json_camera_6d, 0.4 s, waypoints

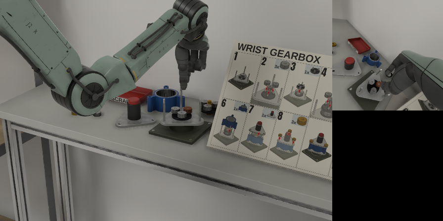R 54 -85 1547, -5 90 43, 22 -41 89, 14, tips 19 33 149, 21 79 150, 8 53 90, -13 48 80. Camera 708, 0 -91 -41
{"arm": {"position": [0.054, -0.085, 1.547], "rotation": [-0.975, -0.138, 0.174, 0.217, -0.411, 0.886], "gripper": 0.014, "thumb": [0.019, 0.033, 0.149], "index": [0.021, 0.079, 0.150], "middle": [0.008, 0.053, 0.090], "ring": [-0.013, 0.048, 0.080]}}

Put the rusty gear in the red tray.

{"arm": {"position": [0.062, -0.083, 1.552], "rotation": [-0.990, -0.045, -0.131, -0.099, -0.433, 0.896], "gripper": 0.014, "thumb": [0.019, 0.033, 0.149], "index": [0.021, 0.079, 0.150], "middle": [0.008, 0.053, 0.090], "ring": [-0.013, 0.048, 0.080]}}
